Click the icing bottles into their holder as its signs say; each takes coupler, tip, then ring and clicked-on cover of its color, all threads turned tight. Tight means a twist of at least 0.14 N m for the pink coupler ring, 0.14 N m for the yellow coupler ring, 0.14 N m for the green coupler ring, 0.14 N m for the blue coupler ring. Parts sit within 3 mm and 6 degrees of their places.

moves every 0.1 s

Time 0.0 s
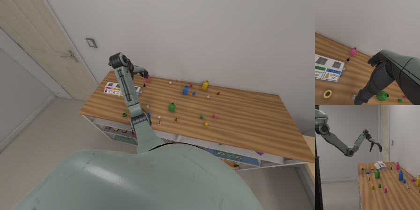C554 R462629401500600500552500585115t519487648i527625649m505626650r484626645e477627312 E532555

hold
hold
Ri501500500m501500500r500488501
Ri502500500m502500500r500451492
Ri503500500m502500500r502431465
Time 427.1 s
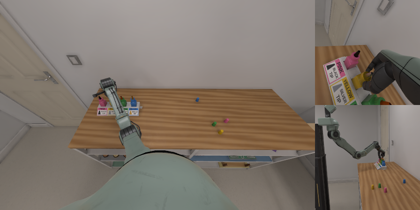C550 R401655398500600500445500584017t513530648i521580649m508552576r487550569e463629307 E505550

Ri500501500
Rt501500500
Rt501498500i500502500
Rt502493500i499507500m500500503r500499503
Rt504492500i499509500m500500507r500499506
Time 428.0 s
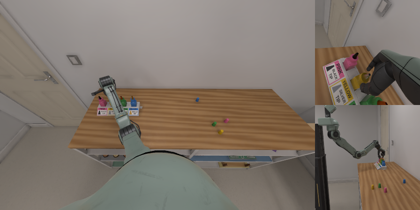C550 R402651398500600500446500584029t519522648i519590649m508552588r487548578e463628308 E505550

R507479501499501500500t501500501
R513480501499502500500
R521484502500504500500
R528487503500505499500
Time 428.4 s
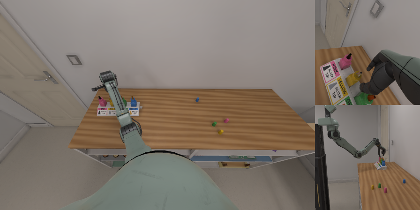C550 R409643399500600500450500586030t519522649i519590649m508553589r487548580e464627310 E505550

R536491504500506499500
R543494505500507500500
R549496505499508500500
R553498505499508500500
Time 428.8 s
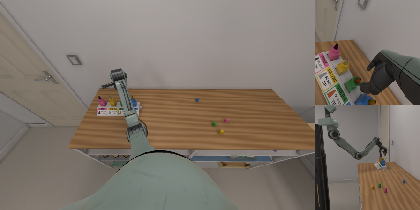C550 R429640401499600500460500591030t519522649i519590649m508553589r487548580e472630310 E505550

R554500506500508500500
R554501506500509499500
R554503505500509499500
R554504506500509499500
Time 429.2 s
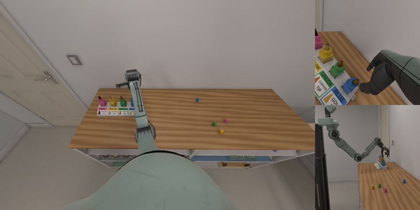C550 R453641404499600500472500596030t519522649i519590649m508553589r487548580e483634310 E505550

R554506506499509499500
R554506506500509500500
R554507506500509500500
R554508505500508499500
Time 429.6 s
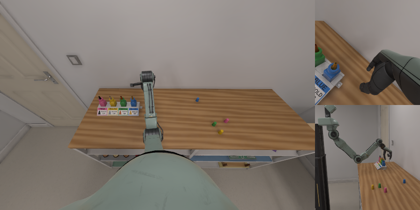C550 R477644407499600500486500599030t519522649i519590649m508553589r487548580e493637309 E505550

R554508505500508499500
R554508506500509500500
R554508506500509500500
R554509505500509499500
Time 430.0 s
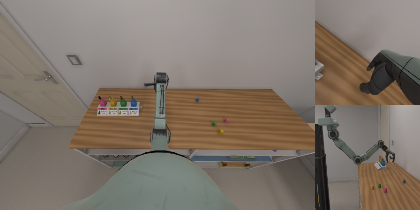C550 R501648410499600500499500600030t519522649i519590649m508553589r487548580e503638309 E505550

R554509505500509499500
R553509506500509499500
R553509506500509499500
R554509505501509499500
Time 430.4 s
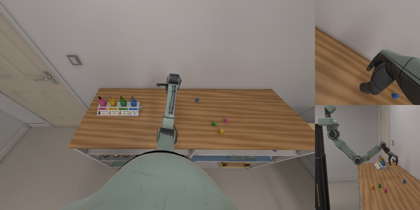C550 R525652413500600499513501599030t519522649i519590649m508553589r487548580e512637309 E505550

R555509505501509500500
R554510505500509500500
R554510506500509499500
R554509506501509499500
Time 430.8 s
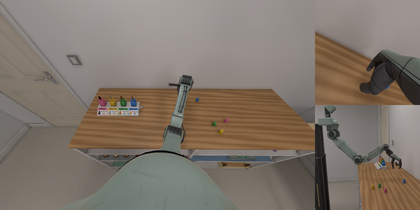C550 R549656416499600499526501597030t519522649i519590649m508553589r487548580e522634310 E505550

R554509506501509499500
R554509506501508499500
R553509505500508499500
R552509505500509499500m500500501
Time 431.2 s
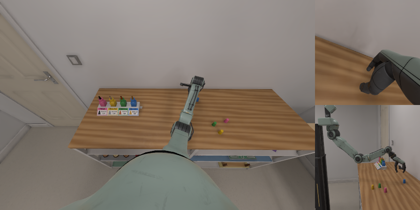C550 R573661418499600499538501592030t519522649i519590649m508553589r487548580e532628313 E505550

R547509505501508499500
R541510505501507499500
R533510504501506499500
R525509503501504499500
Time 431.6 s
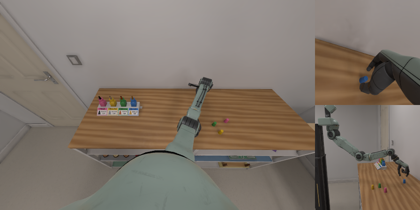C550 R590665420499600500547500588030t519522649i519590649m508553590r487548580e540620316 E505550

R517508503501503499500
R510506502
R505503501500501499500
hold
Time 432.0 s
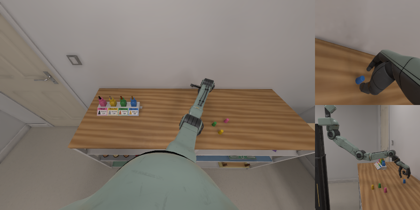C550 R594667421500600500549500587030t519522649i519590649m508553590r487548580e542617317 E505550

hold
hold
hold
R499502500t500504500i500499501
R500505500t500506500i500497501
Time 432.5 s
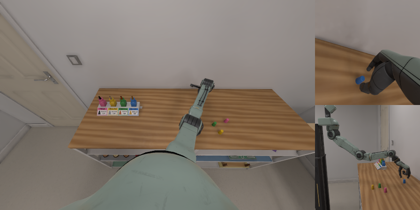C550 R594668421500600500549500587029t519523649i519590650m508553590r487548580e542617317 E505550

R500509500i500496500
R500512500t500505500i500494500
R499515500t500505500i501494500
R500514500t500505500i501495500
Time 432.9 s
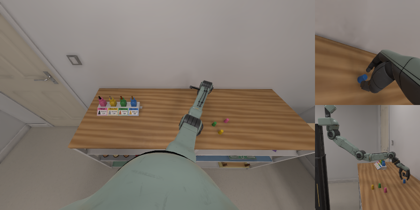C550 R594673421500600500549500587019t520530649i520584650m508553590r487548580e542617317 E505550

R500510500t500505500i501494500
R500505500t500505500i500494500
Rt500505500i500495500
R500501500t500505500i501494500
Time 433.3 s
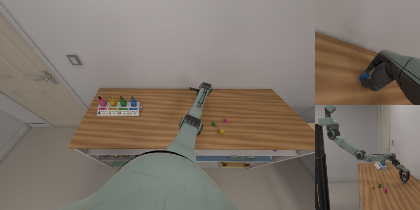C550 R594676421500600500549500587009t520536649i521577650m508553590r487548580e542617317 E505550

Rt500506500i501494500
Rt500503499i500496499m500500499
R500501499500500501500t500507497i500493497m500500497r500500498
Rt501511496i502490496m500499496r500500496
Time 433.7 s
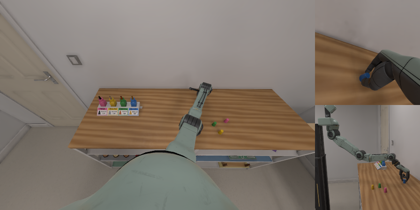C550 R594676421500600500549500587007t520537649i521575650m508553589r487548579e542617317 E505550

R500500500m500500496
Rm500500496r500500496
Rm500500496r500500497
Ri501490498m500500496r500500497
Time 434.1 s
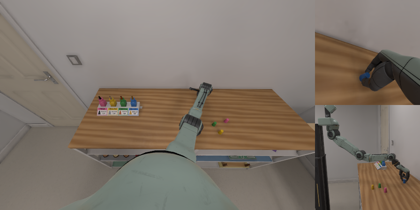C550 R594676421500600500549500587006t520538648i522575650m508553583r487548574e542617317 E505550

R500497500m500500496r500501497
R499494500
R496490499i501490497m500500497r500501497
R491487498500499500500
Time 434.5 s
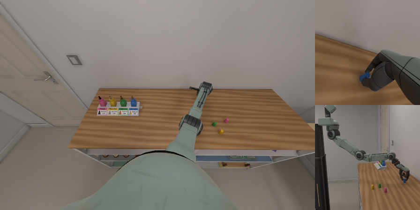C550 R593674421500600500549500587006t520538648i521575650m508553579r487550570e542618317 E505550

R483485498500498500500m500501497r500501498
R474485497500497500500
R464485495500495500500r500502498
R457485494499494500500
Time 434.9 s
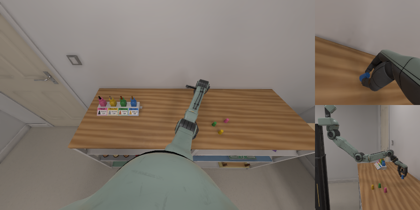C550 R582667419500600501545499589007t520538648i521575650m508554576r487551568e536625314 E505550

R452485494499494500500
R450485494499494500500
R450485493499494501500
R449485493500494501500
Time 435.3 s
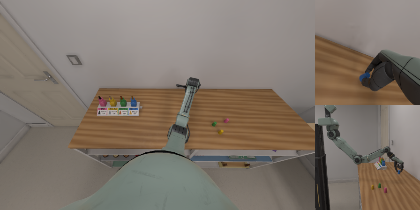C550 R561660416501600500537499593007t520538648i521575650m508554576r487552567e527633310 E505550

R449485493500494501500
R450485493499494501500
R449485494499494500500
R449485494499494500500
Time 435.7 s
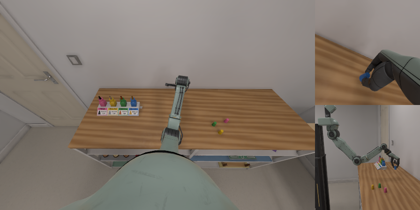C550 R539653413501600501529499596007t520538648i521575650m508554576r487552567e517637308 E505550

R449486494499493501500
R450485494499493501500
R450485493499494501500
R449486493500494500500
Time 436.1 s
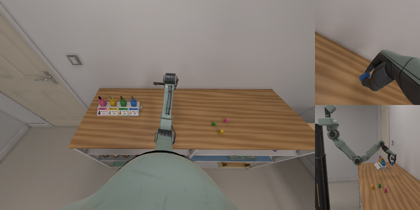C550 R517647409500600500519500598007t520538648i521575650m508554576r487552567e508638308 E505550

R449487493500494500500
R449487493499494501500
R450487494499494501500
R450488494500494500500
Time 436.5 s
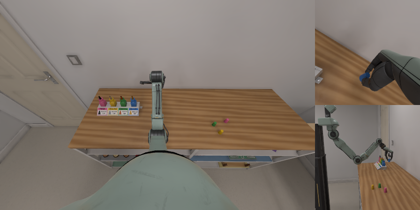C550 R497642406500600500512500599007t520538648i521575650m508554576r487552567e499638308 E505550

R450488493500494500500
R450489493499494501500
R450490493499494501500
R450492494500494500500
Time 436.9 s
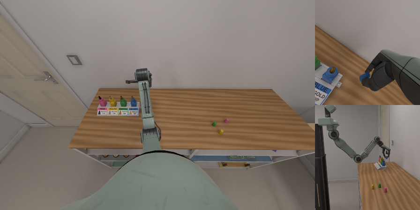C550 R472636402500600500501500600007t520538648i521575650m508554576r487552567e489636309 E505550

R453495494500494500500
R457497494500494501500
R463500494500495501500
R472504496500497501500
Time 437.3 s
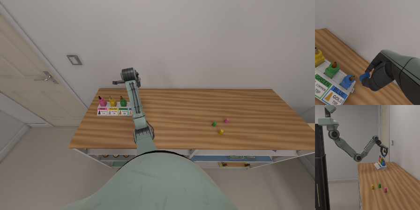C550 R455635400500600500494500600007t520538648i521575650m508554576r487552567e480635309 E505550

R481506497500498501500
R490506498500498500500
R496504500500499500500
hold
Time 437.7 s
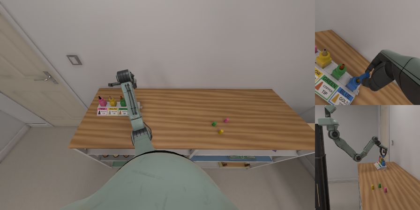C550 R447637398500600500490500600007t520538648i521575650m508554576r487552567e478635307 E505550

R500500500
hold
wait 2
R500503500
R500505500
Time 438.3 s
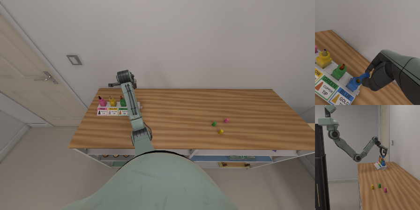C550 R447638399500600500491500600007t520538648i521575650m508554576r487552567e478635307 E505550

R500507500
R500509500
R500510500
R500510500
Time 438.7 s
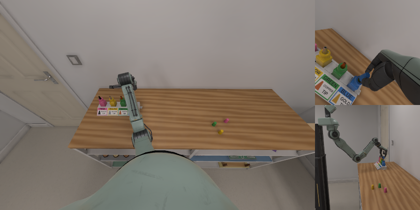C550 R447642399500600500491500600007t520538648i521575650m508554576r487552567e478637305 E505550

R501510500
R500509500
R500507500
R500506499
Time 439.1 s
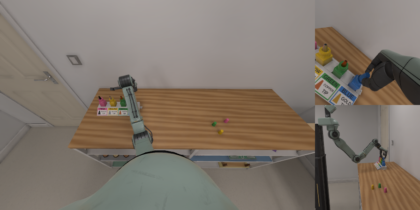C550 R447645399500600500491500600007t520538648i521575650m508554576r487552567e479638304 E505550

R500506500
R500505500
hold
hold
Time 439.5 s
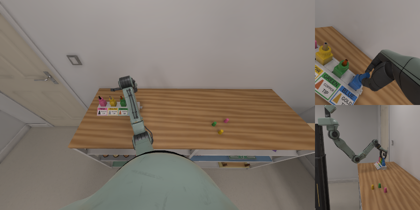C550 R447647399500600500491500600007t520538648i521575650m508554576r487552567e479639303 E505550

hold
Rt501505499i501495499
Rt500501500i500500501
R500501500t500499500i500501500
hold
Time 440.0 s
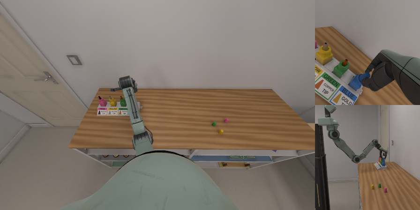C550 R447647399500600500491500600009t520537649i521576651m508554576r487552567e479639303 E505550

Rt500499500i500500499
Rt500499500i500501500
Rt500497500i499503500
hold
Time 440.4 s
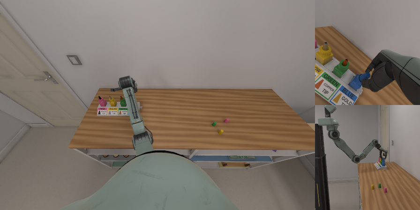C550 R447647398500600500491500600012t520534649i520579650m508554576r487552567e479639303 E505550

Rm500499503r500499502
Rm500499507r500497507
R500499500m500497506r500497508
R500497500m499500507r500498508
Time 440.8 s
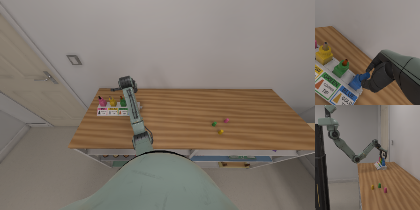C550 R447647398500600500491500600013t520533649i520580650m508551582r487549575e479639303 E505550

R500494500m499501506r500500505
R500491500r500500504
R500489500m500500503
R501488500m500500502
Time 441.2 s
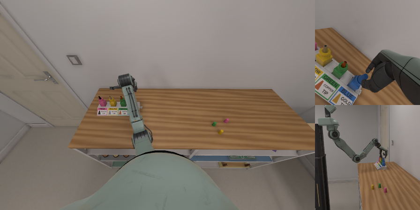C550 R447643398500600500491500600013t520533649i520580650m508552588r487548579e479638304 E505550

R501490500m500500502
R500493500
hold
R500499500
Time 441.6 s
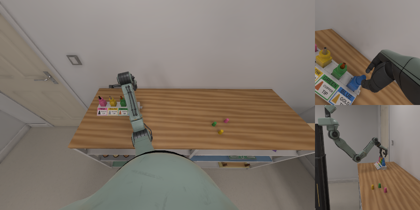C550 R447640399500600500491500600013t520533649i520580650m508552589r487548580e478637306 E505550

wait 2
Rt500503500i501496500
Rt500505500i501494500
Ri501494500
Rt500504500i500494500
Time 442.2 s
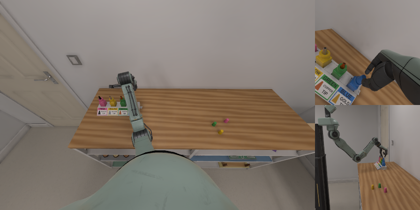C550 R447640399500600500491500600006t520538649i521574650m508552590r487548580e478637306 E505550

Rt500504500i500494500
Rt500504500i501494500
Rt500504500i501494500
Rt500504500i501494500
